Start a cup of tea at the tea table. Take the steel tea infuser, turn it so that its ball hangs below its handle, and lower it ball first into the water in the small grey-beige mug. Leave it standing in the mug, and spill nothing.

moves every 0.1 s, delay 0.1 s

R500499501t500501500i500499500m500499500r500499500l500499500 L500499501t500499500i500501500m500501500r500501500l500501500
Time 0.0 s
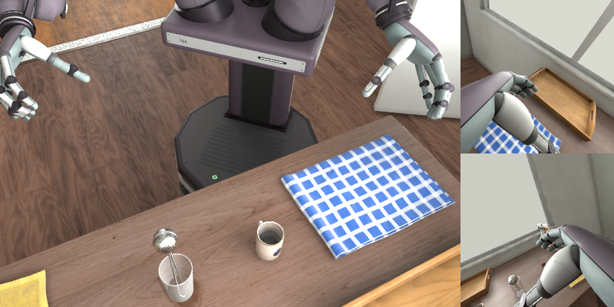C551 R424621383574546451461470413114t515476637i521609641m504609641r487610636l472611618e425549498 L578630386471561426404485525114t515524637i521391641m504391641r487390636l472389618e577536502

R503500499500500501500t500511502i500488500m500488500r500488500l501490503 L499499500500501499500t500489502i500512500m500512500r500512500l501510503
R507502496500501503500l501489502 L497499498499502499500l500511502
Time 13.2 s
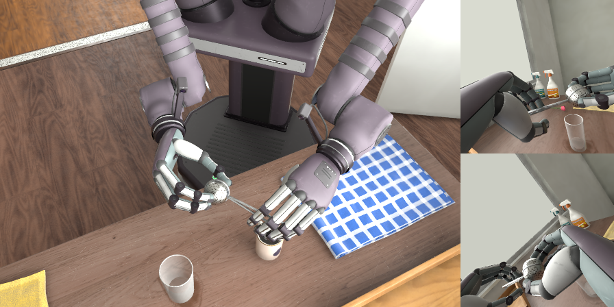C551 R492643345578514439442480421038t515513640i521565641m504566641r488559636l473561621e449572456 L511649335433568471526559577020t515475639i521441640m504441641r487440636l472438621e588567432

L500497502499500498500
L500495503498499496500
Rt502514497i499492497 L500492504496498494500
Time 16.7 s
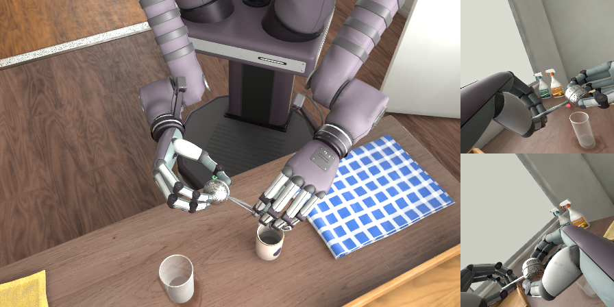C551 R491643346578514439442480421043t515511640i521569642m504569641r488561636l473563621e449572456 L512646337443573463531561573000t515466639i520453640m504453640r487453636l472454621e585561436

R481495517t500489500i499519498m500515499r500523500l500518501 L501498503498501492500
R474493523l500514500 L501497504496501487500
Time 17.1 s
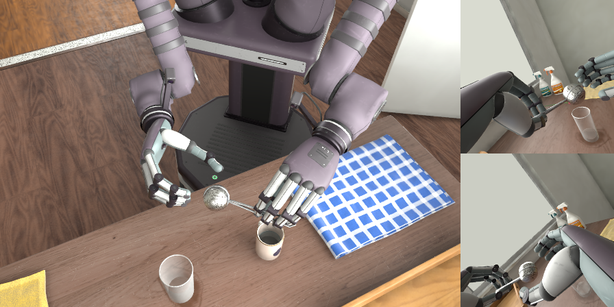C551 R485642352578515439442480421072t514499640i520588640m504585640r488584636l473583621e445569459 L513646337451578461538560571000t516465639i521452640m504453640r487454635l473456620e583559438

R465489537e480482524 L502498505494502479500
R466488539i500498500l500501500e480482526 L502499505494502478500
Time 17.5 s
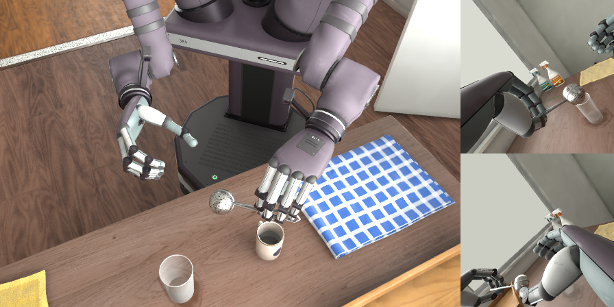C551 R473638364578515439441480421071t514499640i521585641m504585640r488585636l473588620e438563467 L515646338470584456553553566000t516465639i521452640m504453640r487454635l473456620e578554441

R473488536 L502501506493503478500
R478490531 L502501505494502477500
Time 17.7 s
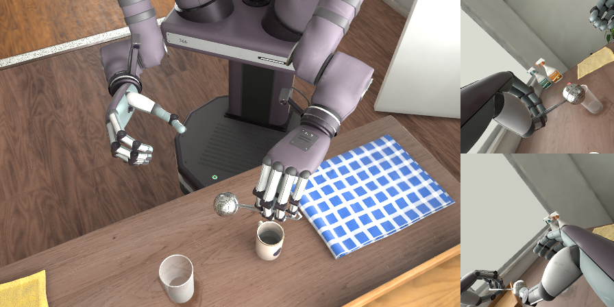C551 R468636370578514439442480421071t514499640i521584641m504585640r488585636l473588620e435559472 L516647339480586453561549562000t516465639i520452640m504453640r488454635l473456620e574552443

R482491526 L502502505493502477500
R487493519 L502503505493502477500
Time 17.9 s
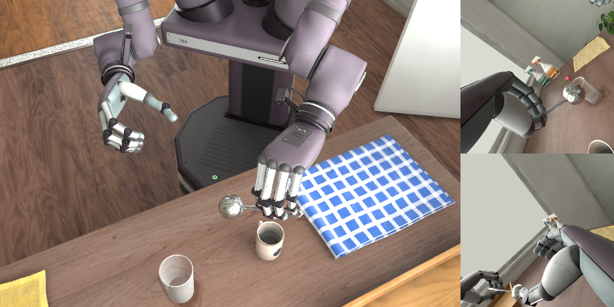C551 R464634375578515439441480421071t514499640i521584641m504585640r488585636l473588620e433557476 L517647339491586450568542560000t516465639i520452640m504453640r488454635l473456620e570550444

R492495513 L502503505493502478500
R496497507 L502503505493502478500
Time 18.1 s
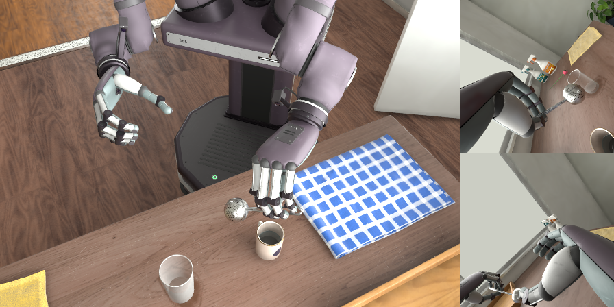C551 R462633378578514439442480421071t514499640i521584641m504585640r488585636l473588620e432555480 L518648340501584446574535557000t516465639i520452640m504453640r488454635l473456620e564548446

L502504505493502477500
L502505505494502477500
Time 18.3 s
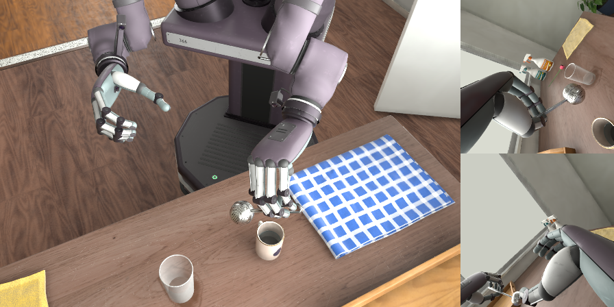C551 R461633379578514439442480421071t514499640i521584641m504585640r488585636l473588620e431555481 L518648340511581443579528555000t516465639i520452640m504453640r488454635l473456620e558547447

L502505504493502477500
L502505504493502477500
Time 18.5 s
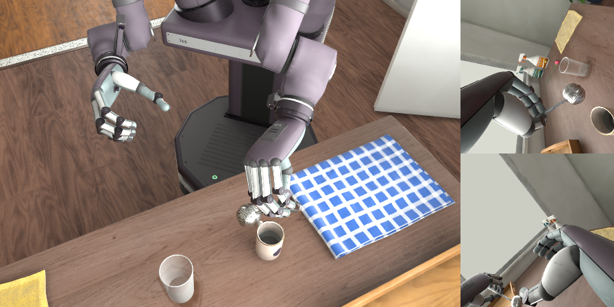C551 R461633379578514439442480421071t514499640i521584641m504585640r488585636l473588620e431555481 L519649341521577440583519553000t516465639i520452640m504453640r488454635l473456620e551546449

L502506504493503478500
L502505504494502479500r499500500
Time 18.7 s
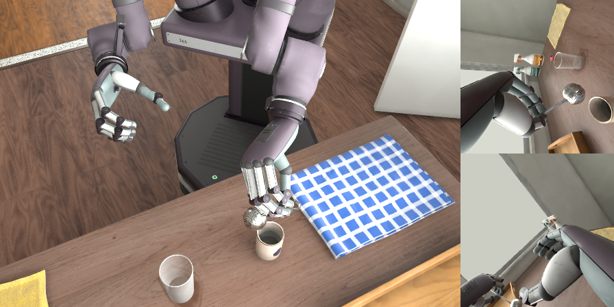C551 R461633379578514439442480421071t514499640i521584641m504585640r488585636l473588620e431555481 L520650341530571436585510551000t516465639i520452640m504453640r488454635l473456620e542547451

L502505504494502480500
L502505503495501483500
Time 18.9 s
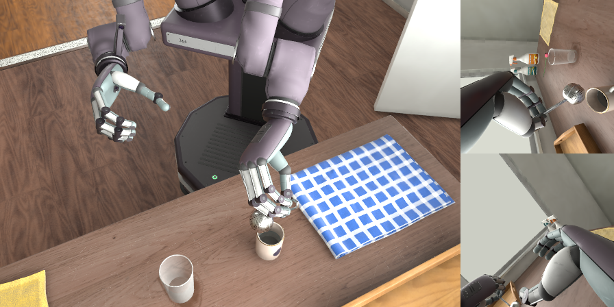C551 R461633379578514439442480421071t514499640i521584641m504585640r488585636l473588620e431555481 L521651341538564433587501550000t516465639i520452640m504453640r487454635l473456620e534548452

L501504503495501486500
L502502502497501490500
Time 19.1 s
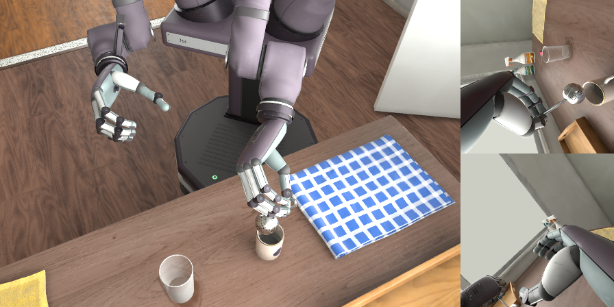C551 R461633379578514439442480421071t514499640i521584641m504585640r488585636l473588620e431555481 L521651342543558431587494549000t516465639i520452640m504453640r487454636l473456620e526550454

L501501502498501493500r501501500
hold
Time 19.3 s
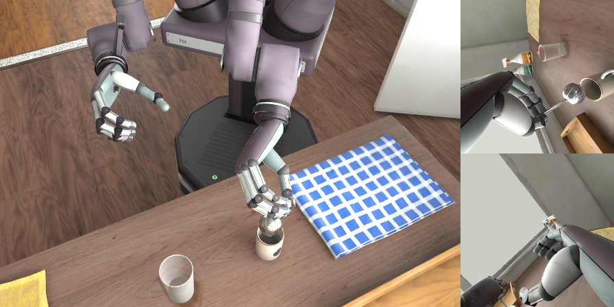C551 R461633379578514439442480421071t514499640i521584641m504585640r488585636l473588620e431555481 L521652342546554429587490549000t516465639i520452640m504453640r487454636l473456620e521551455

hold
hold
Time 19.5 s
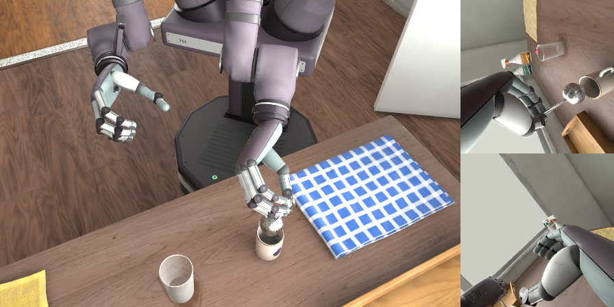C551 R461633379578514439442480421071t514499640i521584641m504585640r488585636l473588620e431555481 L522652342547553429587488548000t516465639i520452640m504453640r488454636l473456620e519552456

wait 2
R501499501
R502499501 L502500500
hold
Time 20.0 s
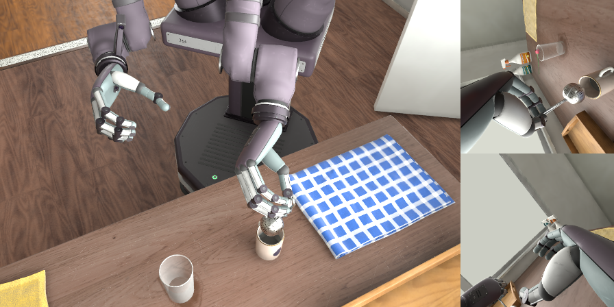C551 R461633379578514439442480421071t514499640i521584641m504585640r488585636l473588620e431555481 L522652342547553429587488548000t516465639i520452640m504453640r488454636l473456620e519552456

hold
hold
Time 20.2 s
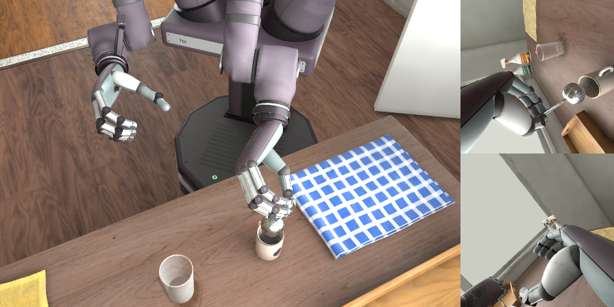C551 R461633379578514439442480421071t514499640i521584641m504585640r488585636l473588620e431555481 L522652342547553429587488548000t516465639i520452640m504453640r488454636l473456620e519552456

hold
L501501502
L501504502
L501510503
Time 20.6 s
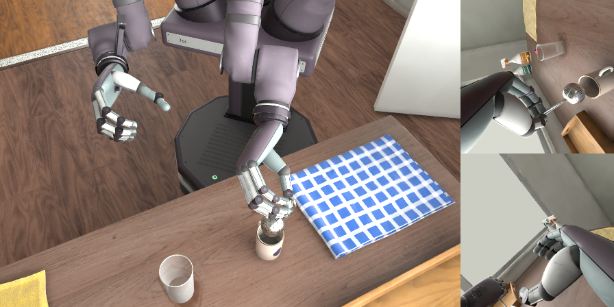C551 R461633379578514439442480421071t514499640i521584641m504585640r488585636l473588620e431555481 L522652342547553429587488548000t516465639i520452640m504453640r488454636l473456620e519552456

L501515502
L501519501501500500500
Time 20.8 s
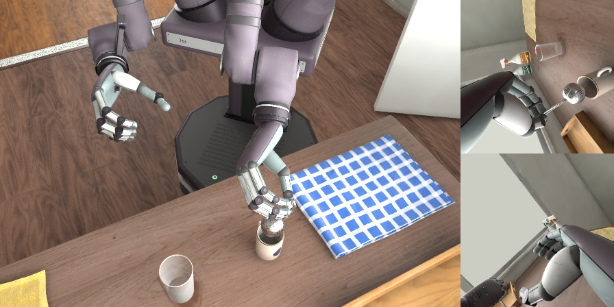C551 R461633379578514439442480421071t514499640i521584641m504585640r488585636l473588620e431555481 L522654342547553429587488548000t516465639i520452640m504453640r488454636l473456620e519553455

L501521500502500500500
L501522500
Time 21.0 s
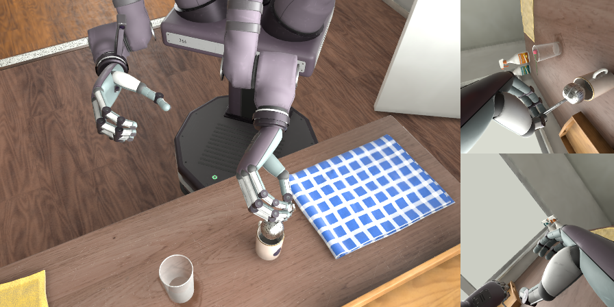C551 R461633379578514439442480421071t514499640i521584641m504585640r488585636l473588620e431555481 L522657342547553429587488548000t516465639i520452640m504453640r488454636l473456620e518554453

L501522500502500501500e502510484
L500522500
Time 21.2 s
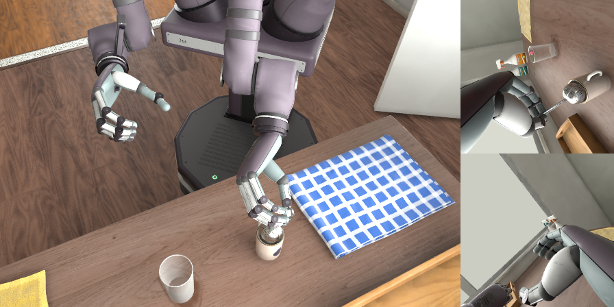C551 R461633379578514439442480421071t514499640i521584641m504585640r488585636l473588620e431555481 L522661342547554430587487548000t516465639i520452640m504453640r488454636l473456620e518556451

L501520500
L500519500
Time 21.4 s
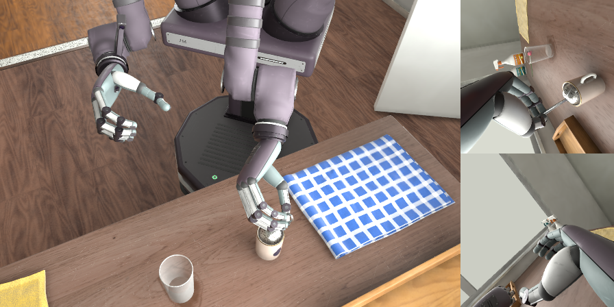C551 R461633379578514439442480421071t514499640i521584641m504585640r488585636l473588620e431555481 L522665342547555431587487548000t516465639i520452640m504453640r488454636l473456620e518558448

L501517501
L500514501
